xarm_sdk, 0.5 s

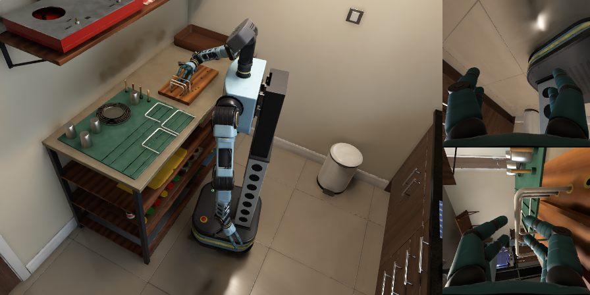R 454 -370 948, 22 96 -15, -4 -15 -99, 25, tips 18 -21 131, 19 21 131, -19 21 131, -19 -21 131. L -63 328 481, -31 -5 -95, 70 -68 -19, 112, tips 19 66 131, 19 -66 131, -19 -66 131, -19 66 131. Base. Camera -60 1267 2128, 9 -69 -72, -97 -23 10
right.set_servo_cartesian([454.3, -369.6, 948.4, -98.7, 0.4, -12.9])
right.set_gripper_position(194)
right.move_thumb(18.3, -20.8, 130.5)
right.move_index(18.6, 20.8, 130.8)
right.move_middle(-18.6, 21.1, 131.4)
right.move_ring(-18.6, -20.5, 130.7)
left.set_servo_cartesian([-63.3, 327.6, 480.9, -168.4, 14.5, 48.8])
left.set_gripper_position(850)
left.move_thumb(18.6, 66.1, 131.0)
left.move_index(18.6, -66.1, 131.0)
left.move_middle(-18.6, -66.1, 131.0)
left.move_ring(-18.6, 66.1, 131.0)
base.move(0.0, 0.0, 0.0)

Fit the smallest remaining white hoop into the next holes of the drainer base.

right.set_servo_cartesian([451.1, -384.0, 948.7, -98.7, 0.4, -12.9])
right.set_gripper_position(196)
right.move_thumb(18.3, -21.0, 130.5)
right.move_index(18.6, 21.7, 130.7)
right.move_middle(-18.6, 21.4, 131.3)
right.move_ring(-18.6, -20.8, 130.6)
left.set_servo_cartesian([-63.3, 327.5, 481.0, -168.5, 14.5, 48.8])
base.move(0.0, -0.1, 0.0)
